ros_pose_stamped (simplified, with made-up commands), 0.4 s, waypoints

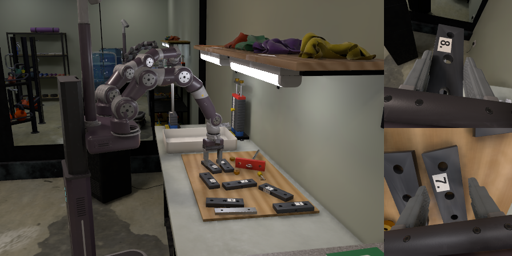R 491 -212 52, 0 0 -100, -100 8 0, 62. L 602 611 452, 23 83 -51, 96 -28 -1, 50. Base. Camera -273 -1617 662, 40 88 -26, 91 -42 0
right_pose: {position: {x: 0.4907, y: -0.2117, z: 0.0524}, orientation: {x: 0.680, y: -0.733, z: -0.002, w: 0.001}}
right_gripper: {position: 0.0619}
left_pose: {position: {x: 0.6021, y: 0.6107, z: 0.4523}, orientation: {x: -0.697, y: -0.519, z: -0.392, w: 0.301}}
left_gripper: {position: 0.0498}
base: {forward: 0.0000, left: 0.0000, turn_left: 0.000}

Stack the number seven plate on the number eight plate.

right_pose: {position: {x: 0.4900, y: -0.2108, z: 0.0288}, orientation: {x: 0.679, y: -0.734, z: -0.003, w: 0.001}}
left_pose: {position: {x: 0.6014, y: 0.6102, z: 0.4035}, orientation: {x: -0.696, y: -0.518, z: -0.394, w: 0.303}}
left_gripper: {position: 0.0395}
base: {forward: 0.0001, left: 0.0002, turn_left: 0.000}
